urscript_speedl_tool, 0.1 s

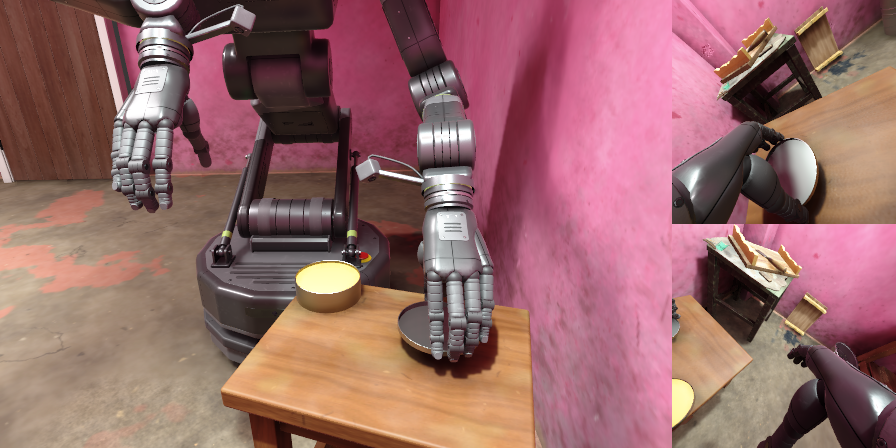R -194 163 526, 8 100 5, -11 6 -99, 96, tips 15 -21 118, 21 115 118, 4 115 120, -13 116 116, -28 114 96. L 110 335 456, -3 100 -5, 6 5 100, 96, tips 14 11 123, 21 -103 125, 4 -106 125, -12 -101 121, -28 -100 104. Camera 774, -2 40 92, 100 5 0

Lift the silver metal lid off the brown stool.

speedl(in_tool([0.065, 0.004, 0.024, 0.33, 0.46, 0.17]), a=5) # right
rq_move(0) # right
set_thumb([0.000, 0.000, 0.000]) # right
set_index([0.000, 0.000, 0.000]) # right
set_middle([0.000, 0.000, 0.000]) # right
set_ring([0.000, 0.000, 0.000]) # right
set_little([0.000, 0.000, 0.000]) # right
speedl(in_tool([0.026, 0.007, -0.106, 0.25, 0.65, 0.06]), a=5) # left
rq_move(26) # left
set_thumb([0.000, 0.000, 0.000]) # left
set_index([0.000, 0.000, 0.000]) # left
set_middle([0.000, 0.000, 0.000]) # left
set_ring([0.000, 0.000, 0.000]) # left
set_little([0.000, 0.000, 0.000]) # left
